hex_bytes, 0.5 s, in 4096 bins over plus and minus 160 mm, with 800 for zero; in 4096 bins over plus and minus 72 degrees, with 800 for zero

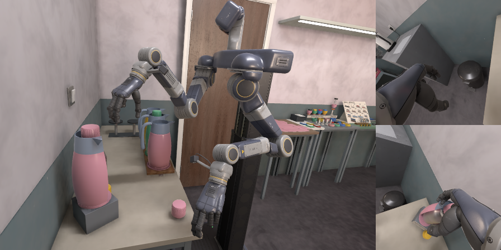R -199 194 689, 0 100 3, -61 2 -79, 73, tips 15 3 125, 23 91 125, 6 90 125, -10 40 66, -21 39 60. L 85 485 526, 1 100 0, 45 -1 89, 67, tips 15 -6 124, 24 -87 125, 7 -87 125, -10 -41 65, -22 -39 59. Base. Camera 635, 2 29 96, 100 -8 0

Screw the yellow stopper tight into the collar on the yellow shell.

40F8027177FA81AA493B08008008008008008008008008008008008008008008008008008008008008004EA800800800800800800800800800800800800800800800800800800
